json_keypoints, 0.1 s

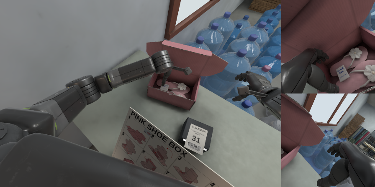R 500 -278 204, 33 9 -94, 94 -5 33, 84, tips 15 -3 124, 21 96 126, 4 96 125, -13 97 122, -27 95 107. L 546 28 124, 2 -1 -100, -100 9 -2, 84, tips 15 3 125, 21 -96 125, 5 -97 126, -12 -96 122, -27 -94 107. Base. Head 17 56. Camera 61 18 667, 53 17 -83, 29 -96 0
{"right": {"points": [460.5, -288.5, 317.2, 451.0, -275.0, 187.5, 549.1, -280.0, 221.4], "thumb": [15.2, -2.9, 124.2], "index": [20.9, 96.0, 125.7], "middle": [4.1, 96.0, 125.0], "ring": [-13.0, 96.5, 122.0], "little": [-27.5, 95.1, 106.9]}, "left": {"points": [543.9, 28.6, 243.9, 494.2, 32.7, 123.0, 598.0, 22.9, 124.9], "thumb": [15.1, 2.9, 124.6], "index": [21.3, -95.9, 125.4], "middle": [4.5, -96.7, 125.8], "ring": [-12.4, -96.1, 121.8], "little": [-26.5, -94.0, 107.3]}, "base": [0.0, 0.0, 0.000], "head": [0.299, 0.980]}

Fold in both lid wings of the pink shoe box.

{"right": {"points": [470.6, -292.8, 323.9, 470.8, -277.2, 194.1, 566.0, -284.1, 234.9], "thumb": [15.3, -2.3, 124.2], "index": [20.9, 96.0, 125.6], "middle": [4.2, 96.1, 125.0], "ring": [-12.9, 96.3, 121.7], "little": [-27.4, 97.0, 105.5]}, "left": {"points": [538.1, 68.2, 270.0, 494.7, 69.2, 146.5, 598.7, 59.2, 154.3], "thumb": [15.3, 2.4, 124.5], "index": [21.3, -96.4, 125.4], "middle": [4.6, -97.0, 125.8], "ring": [-12.4, -96.4, 121.8], "little": [-27.3, -97.3, 105.6]}, "base": [0.1, 0.0, 0.000]}
